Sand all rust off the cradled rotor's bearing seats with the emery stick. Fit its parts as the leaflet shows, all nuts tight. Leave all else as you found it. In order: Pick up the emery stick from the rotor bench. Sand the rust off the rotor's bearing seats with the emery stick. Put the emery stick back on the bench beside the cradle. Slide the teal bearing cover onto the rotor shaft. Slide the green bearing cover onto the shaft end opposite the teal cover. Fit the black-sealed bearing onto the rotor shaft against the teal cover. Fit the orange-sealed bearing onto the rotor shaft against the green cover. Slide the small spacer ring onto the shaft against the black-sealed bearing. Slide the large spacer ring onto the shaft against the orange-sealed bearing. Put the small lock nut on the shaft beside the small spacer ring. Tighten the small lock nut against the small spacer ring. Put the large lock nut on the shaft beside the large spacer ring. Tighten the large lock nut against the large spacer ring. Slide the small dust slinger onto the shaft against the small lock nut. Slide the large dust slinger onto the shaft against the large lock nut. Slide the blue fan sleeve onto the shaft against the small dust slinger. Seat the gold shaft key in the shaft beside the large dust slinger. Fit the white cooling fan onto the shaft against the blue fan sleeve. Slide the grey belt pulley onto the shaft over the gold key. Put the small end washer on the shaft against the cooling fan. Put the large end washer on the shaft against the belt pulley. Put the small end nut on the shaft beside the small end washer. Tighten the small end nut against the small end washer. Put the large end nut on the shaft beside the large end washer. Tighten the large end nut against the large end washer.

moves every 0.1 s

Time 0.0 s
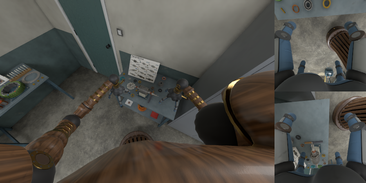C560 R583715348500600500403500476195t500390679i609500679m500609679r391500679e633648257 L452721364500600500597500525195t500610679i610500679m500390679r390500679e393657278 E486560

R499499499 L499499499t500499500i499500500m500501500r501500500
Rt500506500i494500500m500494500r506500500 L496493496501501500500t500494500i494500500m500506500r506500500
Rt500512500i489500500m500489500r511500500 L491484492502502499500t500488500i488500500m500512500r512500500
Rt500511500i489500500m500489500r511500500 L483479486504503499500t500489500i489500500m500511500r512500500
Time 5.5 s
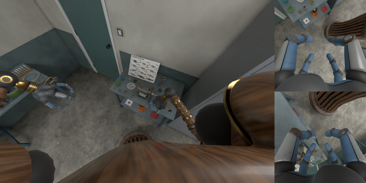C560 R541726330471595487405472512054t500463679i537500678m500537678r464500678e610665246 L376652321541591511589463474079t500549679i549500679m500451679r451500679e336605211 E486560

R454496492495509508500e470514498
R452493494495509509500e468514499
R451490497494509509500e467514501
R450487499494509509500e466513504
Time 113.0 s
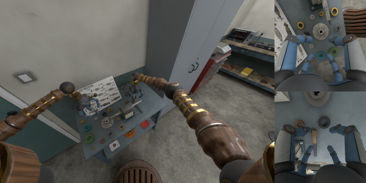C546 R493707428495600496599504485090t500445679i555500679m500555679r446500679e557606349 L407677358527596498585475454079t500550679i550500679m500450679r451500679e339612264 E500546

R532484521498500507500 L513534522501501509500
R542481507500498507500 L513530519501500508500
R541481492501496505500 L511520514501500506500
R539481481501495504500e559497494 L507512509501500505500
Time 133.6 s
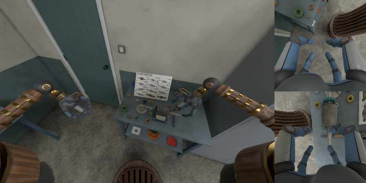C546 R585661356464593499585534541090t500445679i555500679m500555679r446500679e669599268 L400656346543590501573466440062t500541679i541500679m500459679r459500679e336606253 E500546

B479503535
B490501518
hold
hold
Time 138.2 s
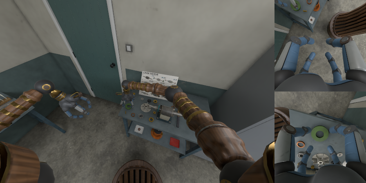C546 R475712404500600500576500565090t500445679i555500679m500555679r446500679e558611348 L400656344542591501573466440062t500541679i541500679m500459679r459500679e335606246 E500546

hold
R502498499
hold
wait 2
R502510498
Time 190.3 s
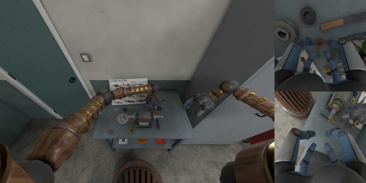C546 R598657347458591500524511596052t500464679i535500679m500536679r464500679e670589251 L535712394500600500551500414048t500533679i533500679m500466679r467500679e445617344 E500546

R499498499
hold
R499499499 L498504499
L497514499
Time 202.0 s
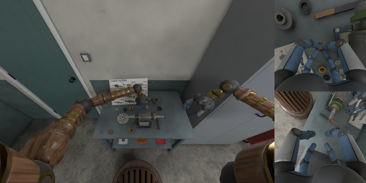C546 R598656347458591500524511596052t500464679i535500679m500536679r464500679e671589251 L517707390532595500550483415020t500521675i522501676m501481675r479501676e411627334 E500546

L464493492498499481500
L463493492498499481500
L462494492499499481500e460524457
L461494492499500481500
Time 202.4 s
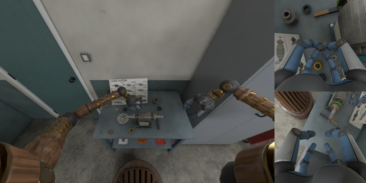C546 R598656347458591500524511596052t500464679i535500679m500536679r464500679e671590251 L502704386557582500544469416020t500521675i522501676m501481675r479501676e389639316 E500546

L460493492499500482500
L459494492499500482500
L459494493499500481500
L460494491499500481500e491520462
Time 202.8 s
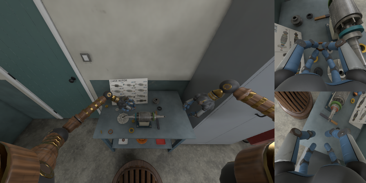C546 R599656347458591500524511596052t500464679i535500679m500536679r464500679e671590252 L485700383577563500534458416020t500521675i522501676m501481675r479501676e380650295 E500546

L461495489499500481500e495518465
L463497486499500481500e500519466
L465499482499500482500
L468500477499501482500
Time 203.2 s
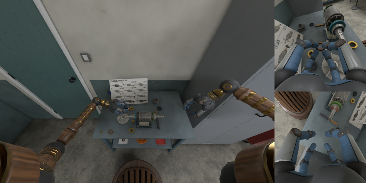C546 R599656347458591500524511596052t500464679i535500679m500536679r464500679e671589252 L472698378590543501524451416020t500521675i522501676m501481675r479501676e379658277 E500546

L471501473499501481500
L474504469499500481500
L477505466499500482500e515516471
L484505467499501483500
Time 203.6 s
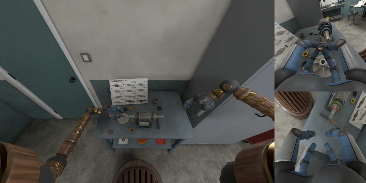C546 R599656347458591500524511596052t500464679i535500679m500536679r464500679e671590252 L461698366599516502511447416020t500521675i522501676m501481675r479501676e386667262 E500546

L490504470499501485500
L498503479499502490500
L504501490499502495500
L505501496
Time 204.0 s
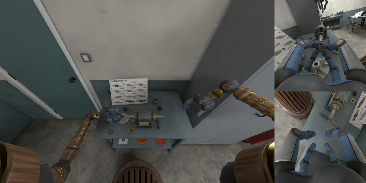C546 R599656348458591500524511596052t500464679i535500679m500536679r464500679e671590253 L459699358600500502502445416020t500521675i522501676m501481675r479501676e392672256 E500546

L502501498
hold
hold
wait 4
L499500499
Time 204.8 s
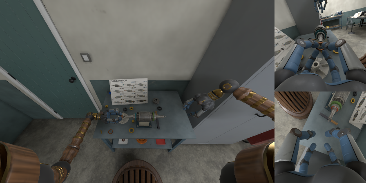C546 R599656347458591500524511596052t500464679i535500679m500536679r464500679e671590252 L460699357600500501501445417020t500521675i522501676m501481675r479501676e392671256 E500546

hold
hold
L516499499
L532499499e512506500
L539500498e514506500
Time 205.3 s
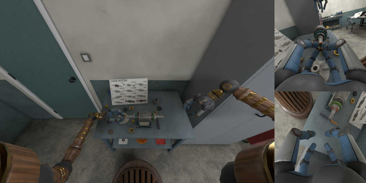C546 R599656347458591500524511596052t500464679i535500679m500536679r464500679e671590252 L467699357600500501501445417020t500521675i522501676m501481675r479501676e395673256 E500546

L535499499e514506501
L525499499e511504501
L512500499
L505500499
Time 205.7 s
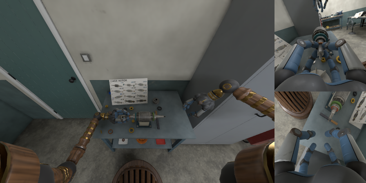C546 R598656348458591500524511596052t500464679i535500679m500536679r464500679e671590253 L478699358600500501501445417020t500521675i522501676m501481675r479501676e399675256 E500546

L504500499
L504499499
L505499499
L505500499
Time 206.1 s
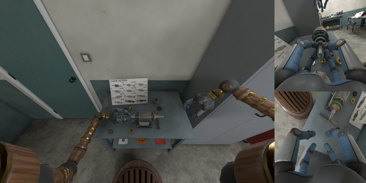C546 R599656348458591500524511596052t500464679i535500679m500536679r464500679e671590253 L480699358600500501501445417020t500521675i522501676m501481675r479501676e400675256 E500546

L504500499
L503500499
hold
hold
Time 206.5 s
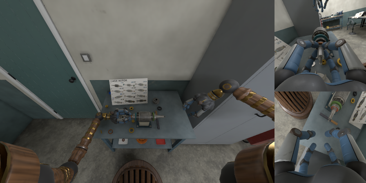C546 R599656348458591500524511596052t500464679i535500679m500536679r464500679e671590252 L482699358600500501501445417020t500521675i522501676m501481675r479501676e401675256 E500546

L505500499t500488493i478499487m499519488r521499487
L511500499t500490494i481499489m499516490r519499489
L513500499t500491495i483499490m499514491r517499490
L510500499t500494497i486499493m499510494r513499493
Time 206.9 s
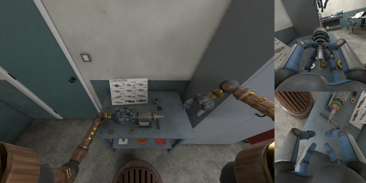C546 R599656348458591500524511596052t500464679i535500679m500536679r464500679e671590253 L485699358600500501501445417020t500521675i522501676m501481675r479500676e403676256 E500546

Lt500494497i487499493r512500493
Li486499493m499511494r513500493
Li486499492r513500492
hold
Lr514500492
Lt500493496i485499492m499512493
R498500499
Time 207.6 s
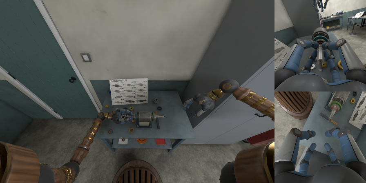C546 R599656348458591500524511596052t500464679i535500679m500536679r464500679e671590253 L486699358600500501501445417021t500521675i522501676m501481674r479500676e403676256 E500546

R488502498500499499500 Lt500497498i491499495m499506496r508500495
R475505497500498498500 Lt500505502i502499500m499495501r497500500
R461508497501496497500 L502500500t500511504i510499503m499487504r489500503
R451511497501495496500e496501533 L500500499t500512505i512499504m499485505r487500504
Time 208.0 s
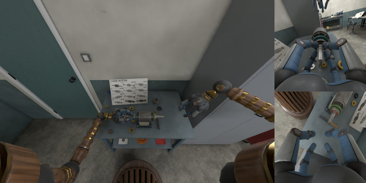C546 R591658347460591499522511597052t500464679i535500679m500536679r464500679e670591258 L486699358600500501501445417024t500523675i522501675m500479674r478500675e403676256 E500546

R448512496501495496500 L499500499t500512504i511499503m500490503r490500503
R447511495500495496500 Lt500504501i505500501m500496501
R447511494500495497500 L494499499t500501500i501500500r499500500
R447511495501495497500e484508546 L489499499t500498500
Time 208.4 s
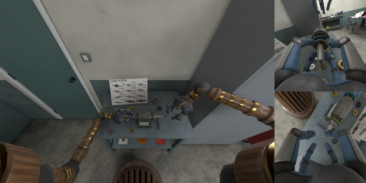C546 R566665345466594496514509599052t500464679i535500679m500536679r464500679e666593276 L485699357600500501501445417048t500535679i534500679m500467679r467500679e403676256 E500546

R447512495501495497500e480508549 L476499499
R447513495501495497500e477509550 L463499499
R447513495502495497500e473510550 L457499498e480492502
R448513495502495497500 L458498498t500503500i502500500m500497500r497500500e479490503
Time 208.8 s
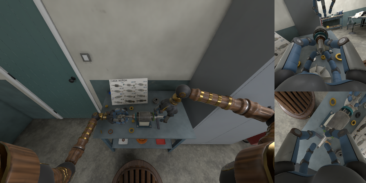C546 R544671343471596495507507599052t500464679i535500679m500536679r464500679e656596298 L472699357600500501501445417046t500533679i534500679m500467679r467500679e397674255 E500546

R448513495501495497500 L459493499500500504500
R449514495501495497500 L462486498500500509500i502500500
R449514494502495497500 L466478497500500514500
R450514494502495497500e453510544 L468473496500500517500i501500500
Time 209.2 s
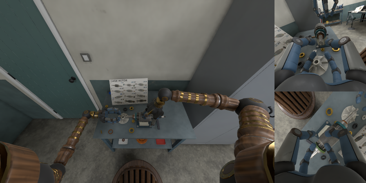C546 R522677341477597494500506600052t500464679i535500679m500536679r464500679e639602318 L455694357599513502509445417052t500536679i536500679m500464679r464500679e386668252 E500546

R449515495502495497500 L469471496500500518500
R449515495502495497500 L469472495499500518500e459472499
R450515495502495497500 L469472495499500518500
R450516495502495497500 L468472493500500518500
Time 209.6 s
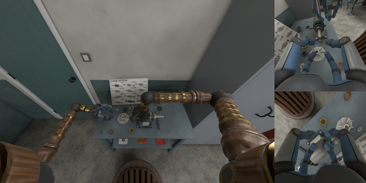C546 R503683339482598495493504600052t500464679i535500679m500536679r464500679e615607335 L443684355593537502522448418052t500536679i536500679m500464679r464500679e369657249 E500546

R451516494502495497500e442508526 L468472491500501518500
R451516494503495497500e441506523 L467473490500501518500
R451516495503496497500e441507518 L466473490500500518500
R451516494502496497500e440508513 L466473489500500518500
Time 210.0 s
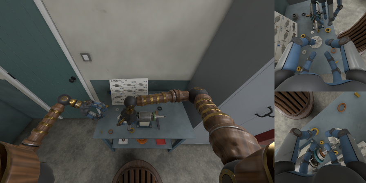C546 R481691337488599496485502599052t500464679i535500679m500536679r464500679e589610345 L428674352579561501535456418052t500536679i536500679m500464679r464500679e354642248 E500546

R451516494502496497500e440508509 L466474489500501518500
R452516494502496497500e440507506 L466475490500501518500
R452517495502496497500e440506502 L466475490500500518500
R452518495502496497500e440505498 L467475491500500517500
